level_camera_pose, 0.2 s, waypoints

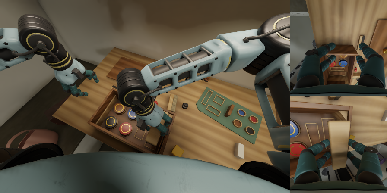R 44 415 113, 33 93 -14, 85 -36 -38, 40, tips 19 -28 131, 19 28 131, -19 28 131, -19 -28 131. L -243 376 253, 0 100 0, 41 0 91, 56, tips 19 57 131, 19 -15 131, -19 -15 131, -19 56 131. Base. Camera 1351, 0 87 50, 100 0 0
R511604278533593486585464462040t500500500i500500500m500500500r500500500 L439594313500600500541500591056t500500500i500500500m500500500r500500500 B500500500

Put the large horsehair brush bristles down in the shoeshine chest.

R511606279531594486586466462025t500505499i500490498m500491498r500509498
